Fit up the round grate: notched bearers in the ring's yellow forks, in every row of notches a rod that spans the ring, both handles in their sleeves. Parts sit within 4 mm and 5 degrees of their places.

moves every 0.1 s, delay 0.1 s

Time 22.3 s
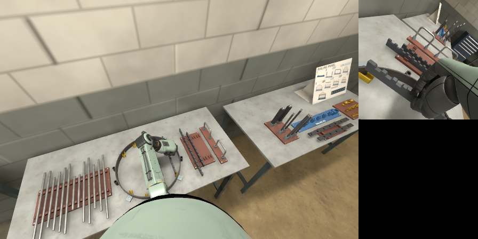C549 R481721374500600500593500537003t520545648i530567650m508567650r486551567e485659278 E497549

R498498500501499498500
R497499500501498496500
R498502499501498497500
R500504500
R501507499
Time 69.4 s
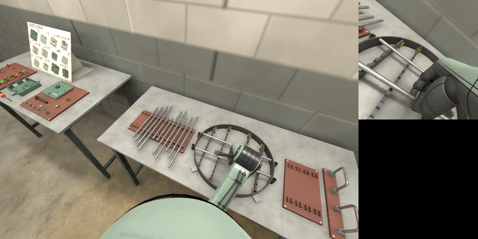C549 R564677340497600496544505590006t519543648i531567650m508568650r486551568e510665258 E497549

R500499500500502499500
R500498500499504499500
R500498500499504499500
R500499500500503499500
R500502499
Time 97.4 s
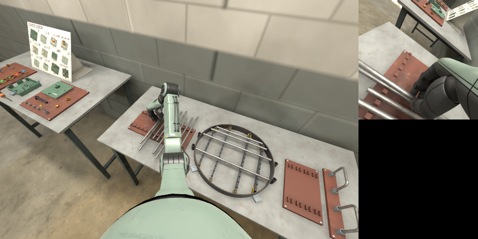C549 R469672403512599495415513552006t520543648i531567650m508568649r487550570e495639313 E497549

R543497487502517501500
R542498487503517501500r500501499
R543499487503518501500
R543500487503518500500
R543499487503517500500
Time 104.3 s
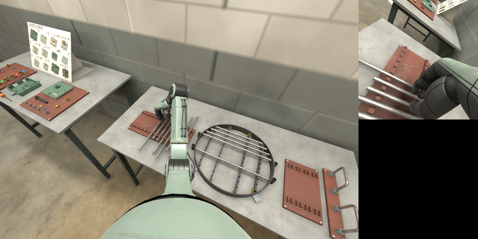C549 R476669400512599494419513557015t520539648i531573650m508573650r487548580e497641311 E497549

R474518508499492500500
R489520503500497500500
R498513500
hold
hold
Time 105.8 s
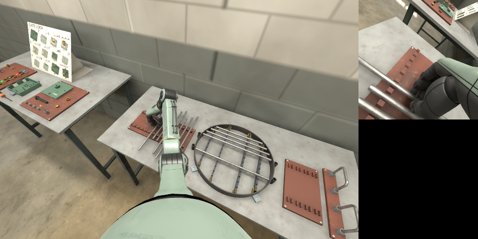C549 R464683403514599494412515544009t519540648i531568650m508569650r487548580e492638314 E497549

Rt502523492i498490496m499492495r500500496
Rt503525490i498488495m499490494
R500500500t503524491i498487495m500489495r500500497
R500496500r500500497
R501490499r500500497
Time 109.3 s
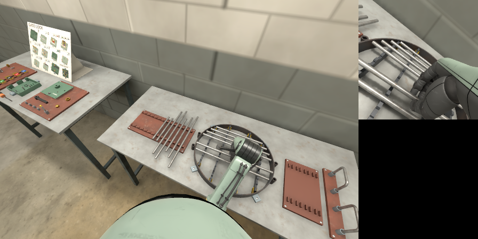C549 R567677346498600496545505589006t519543648i531567650m508568649r487552567e513664262 E497549

R499499500500501499500
R499501500500502499500
R499503500
R500506500
R500507500
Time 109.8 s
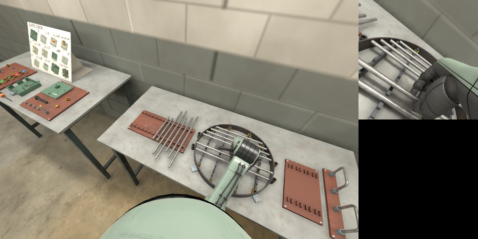C549 R567678346499600495547505588006t519543648i531567650m508568649r487552567e513664262 E497549

R500507500
R499505500
R499503500
hold
hold
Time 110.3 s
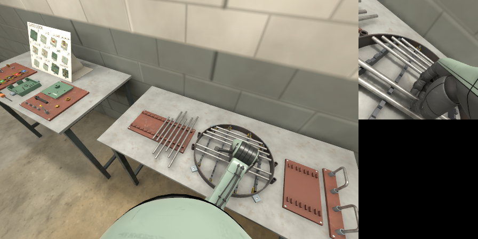C549 R567681346499600495547505588006t519543648i531567650m508568649r487552567e511664260 E497549

R500499499
hold
hold
hold
Rt502512496i498494498m500494497
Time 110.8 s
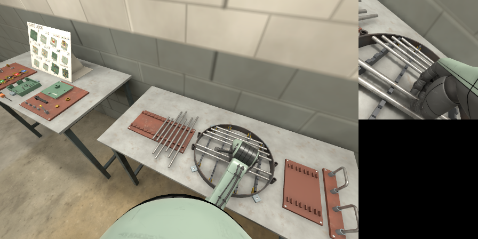C549 R567682346499600495547505588006t520543648i531567650m508568649r487552567e511664260 E497549

R499498500t499500500i500499500m500499500
Rt500499500i500501500m500501500
R500497499t500499500
R499490499t500499500i500500499m500500499
R497482500t500498500i500500499m500500499
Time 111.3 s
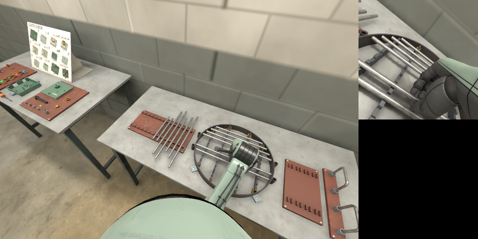C549 R567681346499600495547505588009t519542648i532570650m508570650r487552567e511664260 E497549

R487478507499498500500t500497500i500503500m500503500r500499502
R476477515499495500500t500498500i500504500r500498506
R468482519499489500500i499503500
R463489520499484500500r500499506
R463494521499482500500t500500501r500499506
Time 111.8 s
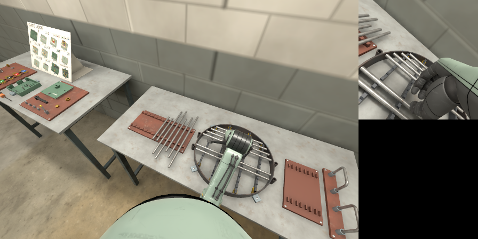C549 R555670352500600494535505593014t519539648i531573650m508573650r487550573e513663267 E497549

R464497520498482500500r500499506
R464499520499482500500r500499504
R464499521499482501500
R464500520499482501500
R465500520499481501500
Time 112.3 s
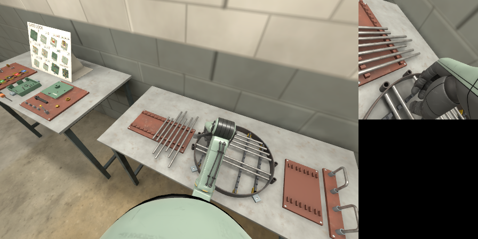C549 R535668364503600492501508600014t519539649i531573650m508573650r487549579e512661274 E497549

R465500520499481501500
R464500521499482500500
R464500520499483500500
R464500520499482501500
R465500519499482501500
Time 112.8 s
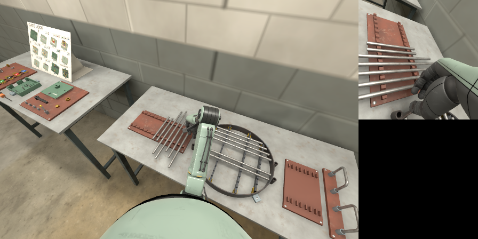C549 R515668375507599491466511593014t519539649i531573650m508573650r487549579e509657284 E497549

R465500519499482500500
R465500520500482500500
R464500520500482501500
R464500520499482501500
R465501520499482500500
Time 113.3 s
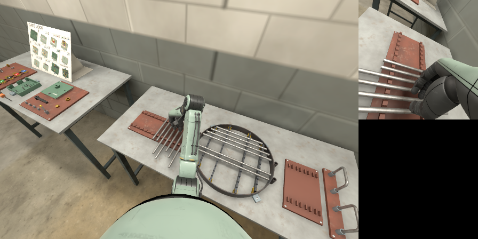C549 R495669386510599491436513575014t519539649i531573650m508573650r487549579e505652296 E497549

R465502520499482500500
R465504520499483501500
R464508520500484501500
R466512519500486500500
R477517513500491500500
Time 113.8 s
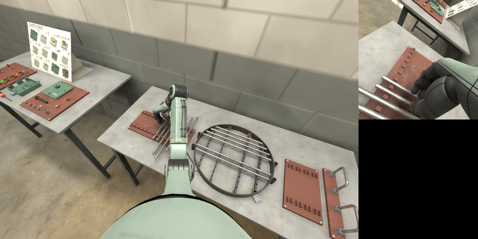C549 R475672397513599492414515549014t519539649i531573650m508573650r487549579e498642310 E497549

R489518506
R497511502501499501500
hold
R501500500
hold
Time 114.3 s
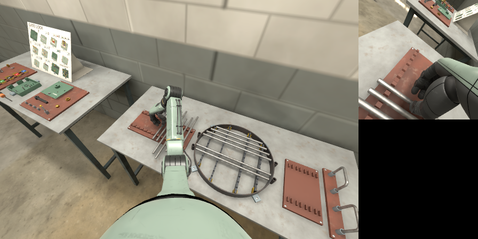C549 R470677400513599493411515544014t519539649i531573650m508573650r487549579e495640313 E497549

hold
hold
R501506499
R501512499
R500513499
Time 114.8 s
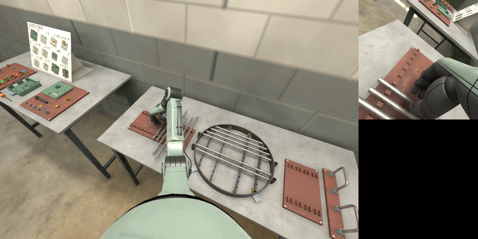C549 R470679400513599493411515544014t519539649i531573650m508573650r487549579e495640312 E497549

R500510499t500503500i500499500m500498500
R500506500t500506500i500496500m500495500
R500504500t500501500
Ri500495500m500499500
Rt501507498i500499499m500498499
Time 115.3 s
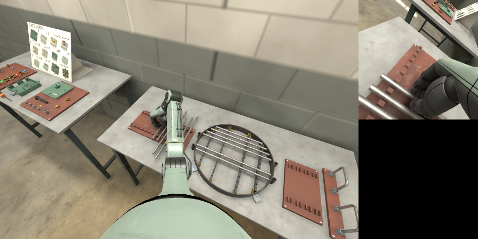C549 R470683400513599494411515544009t519541649i531570650m508570650r487549579e495641311 E497549

Rt502517495i499495498m499494497r500500498
Rt503526490i498492496m499490495r500500496
Rt503527490i498489496m499488495
R500500500t503525490r500500497
R500496500m499488494r500500497
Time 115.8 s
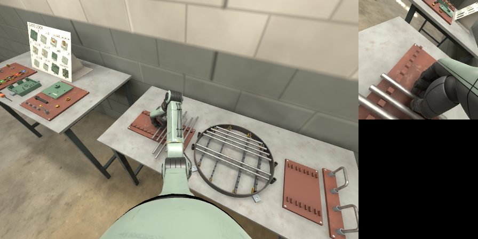C549 R470683400513599494411515544006t519545648i531570649m508570650r487549576e495641311 E497549

R501491500r500500497
R505482500t503524491r500501497
R512475499500502500500r500501497
R527476497501506500500
R540481496502510501500r500501497
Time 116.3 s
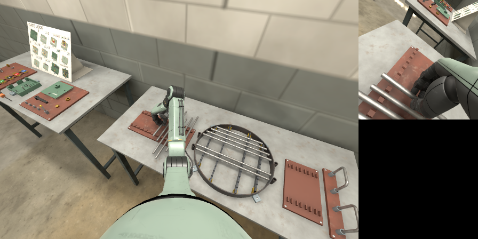C549 R475675399513599494413514547006t519545648i531570650m508570650r487550571e497640312 E497549

R544488496502514501500
R543494496503516501500
R541497496503517501500r500501498
R541498496503517501500
R541499496503517500500
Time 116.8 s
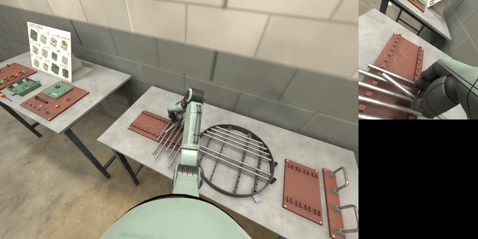C549 R498670397509600496429509570006t520545648i531570650m508570650r487551568e506646305 E497549

R542500496503518500500
R541500496503518501500
R541500496503517501500
R541500496504517500500
R541499496504517500500
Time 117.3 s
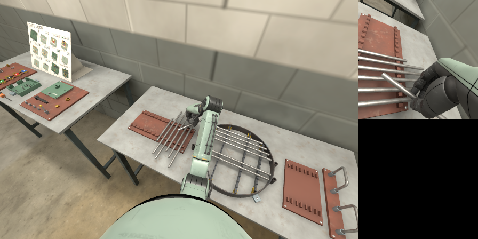C549 R521670395506600500457503590006t520545648i531570650m508570650r487551567e513650297 E497549

R541499496503517500500
R541499496503517501500
R541500496503517501500
R540500495503517500500
R540499495503517500500
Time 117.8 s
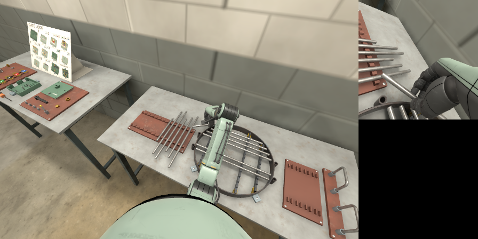C549 R545670393504600504489496599006t520545648i531570650m508570650r487551567e519652291 E497549

R540499496504517501500
R541500496504517500500t502524491i498488495
R541501496503517500500
R541501496503517501500
R541501496504517500500
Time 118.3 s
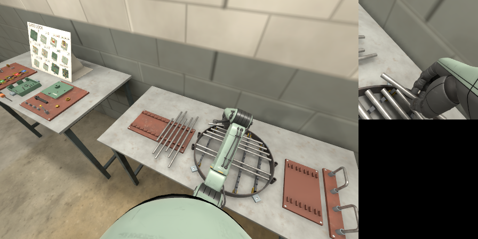C549 R568671391504599509523490597006t519544648i531570649m508569650r487551567e523653288 E497549

R541505496503516500500
R540508496502513500500
R530511497502508500500
R518512498
R507508499500501499500
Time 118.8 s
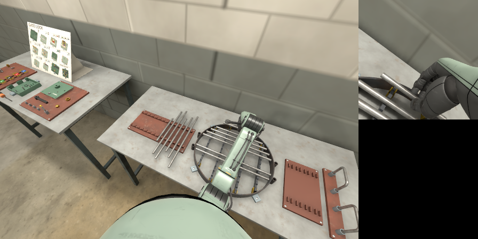C549 R588675389505599513544486589006t519544648i531570649m508569650r487551567e528652287 E497549

hold
R499499500
R500499500
R500500500
R500503500500499499500
R499506499
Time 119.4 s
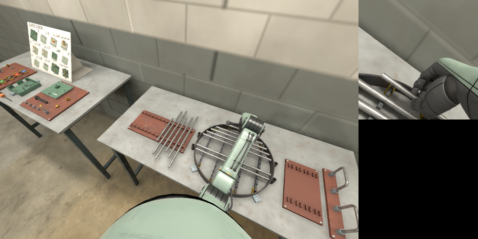C549 R589677389506599512545486588006t519544648i531570649m508569650r487551567e529652287 E497549

R499508499
R500508499
R500505500
R500502500
hold
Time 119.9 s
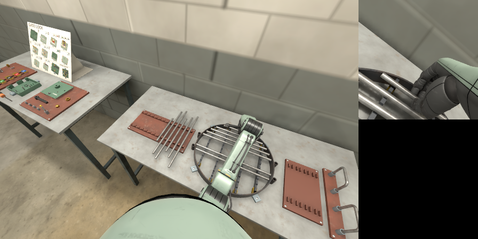C549 R589680389507599512544486589006t519544648i531570649m508570650r487551567e528652286 E497549

hold
Rt501518494i498491497m500491496
R500498500t500506498i499497499m500497499
Rt500499500i500501500m500501500
R499497499
R499491499i500501500m500501500
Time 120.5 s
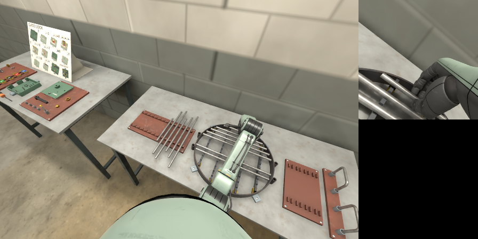C549 R589680389507599512544486589009t519543649i531571650m508571650r487551567e528652286 E497549

R497484500t500499500i500501500
R486478501499498500500t500496500i500503500m500502500r500499504
R472477502498495499500r500498506
R462482504498489499500i500501500r500499506
R457489504497484499500r500499507
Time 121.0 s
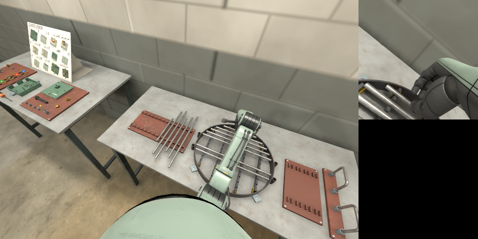C549 R580670390508599512538486591014t519540648i531573649m508573650r487550572e527652287 E497549

R457494503496483500500r500499506
R458497503496482500500r500499505
R458499504496481500500
R457500504496482500500r500500502
R458500504496482499500r500500501
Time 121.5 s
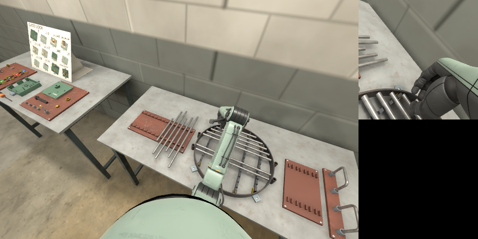C549 R557668391506600507506493600014t519540648i531573649m508573650r487549579e522653289 E497549

R458500504496482499500
R458500504496482500500
R458500504496482500500
R458500504496482500500
R458500504496482500500
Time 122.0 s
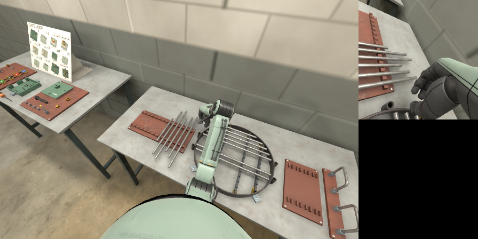C549 R533668393507600502471500596014t519540648i531573649m508573650r487549580e517652293 E497549

R459500503497482500500
R459500503497482500500
R458500504496482499500
R458500504496482499500
R458501503496483500500
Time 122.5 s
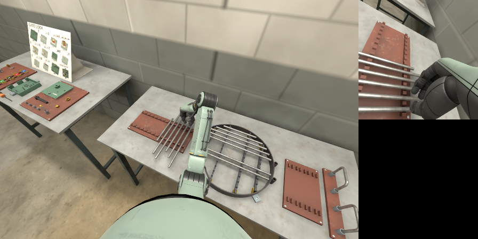C549 R509668395509600498440508580014t519540648i531573649m508573650r487549580e511649300 E497549

R458501503497483500500
R459502503497482500500
R459504504496483499500
R458509504496484499500
R460514503498486500500
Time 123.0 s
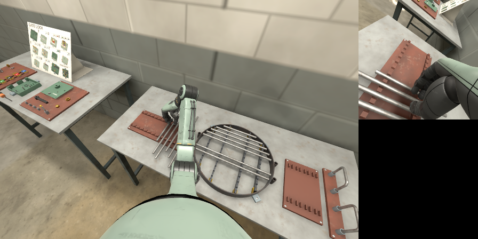C549 R486670397513599494417514554014t519540648i531573649m508573650r487549580e503643308 E497549

R474518502499492501500
R489518500500497501500
R497511500500499500500
R500504500
hold
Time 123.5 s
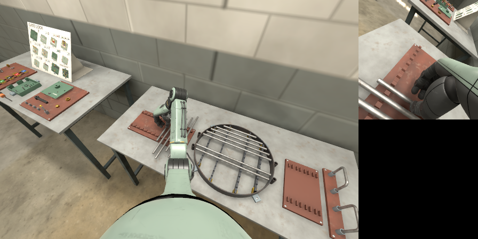C549 R476677397514599493412516544014t519540648i531573649m508573650r487549580e498642310 E497549

hold
R501506499
R502512498
R501513498
R500510499t500501500m500498500
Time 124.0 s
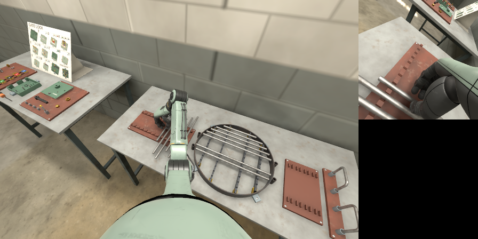C549 R477681397514599493412515544014t519540648i531573649m508573650r487549580e498643309 E497549

R500507499t500503501i500497501m500495500
R500504500t500499501
R500503500t500498500i500496500m500495500
Ri500494500m500500499
Ri500494500
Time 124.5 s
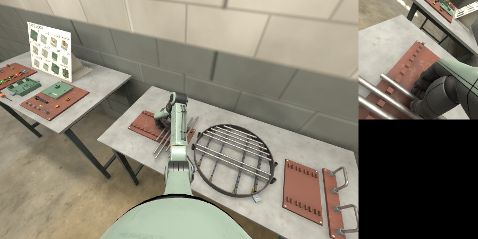C549 R476683397514599493412515545009t519541649i531570650m508569651r487549580e498643308 E497549

Rt501504499i500498499m500497499
Rt502514497i499495497m500492498r500500497
R501500499t503522492i498490495m499488495r500500496
R501495500t503525491i497488495m499487494
R501490499r500500497
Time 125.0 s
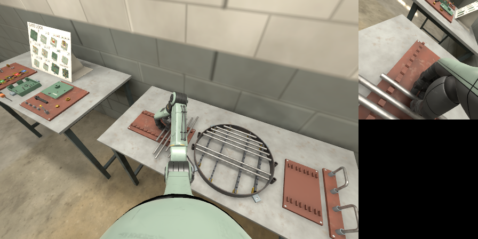C549 R477683396514599493412515544006t519543648i531568650m508568650r487549577e498644308 E497549

R504480495r500500497
R510474489500502501500r500500497
R520476478501508501500r500501497
R528482470501513500500r500501497
R530490467500516500500
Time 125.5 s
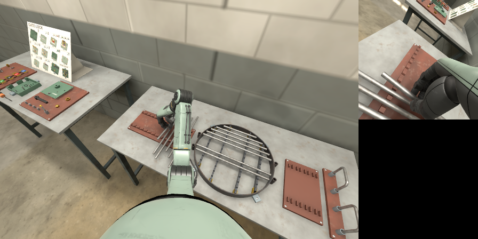C549 R483673389512599494416514552006t519543648i530568650m508567650r487549572e501646305 E497549

R529495469500518500500r500501497
R528498470500519500500
R528499470501519500500
R528500469501519500500r500501498
R528500469500519500500
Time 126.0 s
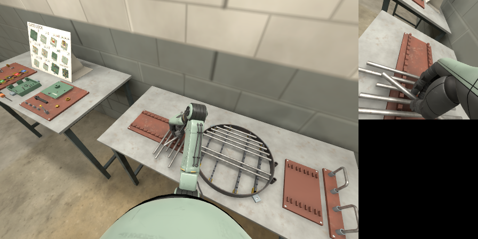C549 R499671372509599492438511578006t519542648i530568650m508567650r487550569e505657287 E497549

R528500470500519500500
R528500470500518500500
R528500469501518500500
R528500469501519500500
R528500470500519500500
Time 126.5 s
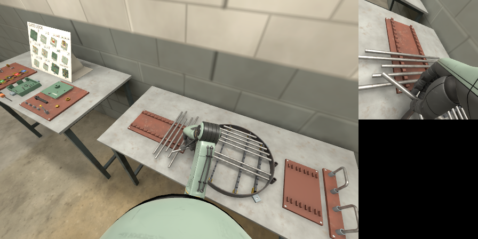C549 R515671355505600492470509595006t519542648i530568650m508567650r487551567e506663269 E497549

R528500470500519500500
R528500470500519500500
R529500469501519500500
R529500469501518500500
R528501469500518500500
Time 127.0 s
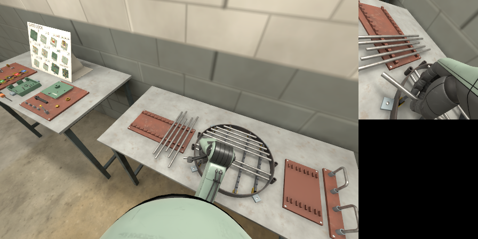C549 R530671338500600494506506600006t519542648i530568650m508567650r487551567e503666254 E497549

R528502470500519499500
R528503470500519499500
R529504468500517500500t501524491
R529507469501515500500
R523511476500510499500
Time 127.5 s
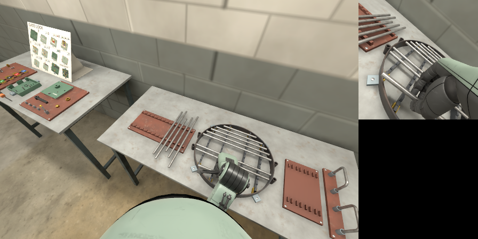C549 R546672320497600496539505592006t519542648i530568650m508567650r487551567e497667242 E497549

R514513484499505499500
R507509493
hold
hold
hold
R500500500500497499500
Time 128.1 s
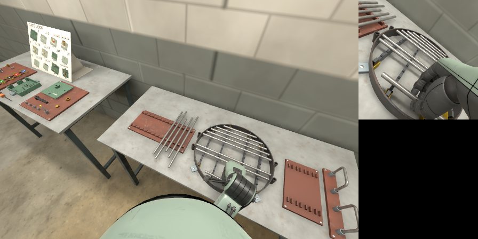C549 R551677314497600496545505589006t519542648i530568650m508567650r487551567e493666238 E497549

R500502501500496499500
R500504500500497500500
R500506500
R500508500m499487493
R500508500
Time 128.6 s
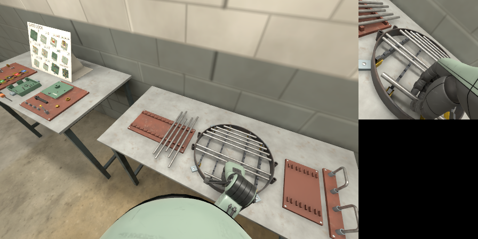C549 R551678315498600495541505591006t519542648i530568650m508567650r487551567e492666238 E497549

R500508500
R500506500
R499503499
hold
R500500500
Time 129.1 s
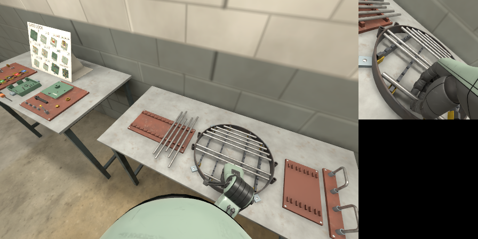C549 R551682315498600495541505591006t519542648i530568650m507567649r487551567e490666236 E497549

hold
R500501500t501518494i499492497m500490496
R500500500t500506498i500497499m500497498
R500499500t500499500i500501500m500501500
hold
R500498500i499501500m500501500
R500492500t500500499i500501500
R499484502t500498500i500502500m500502500
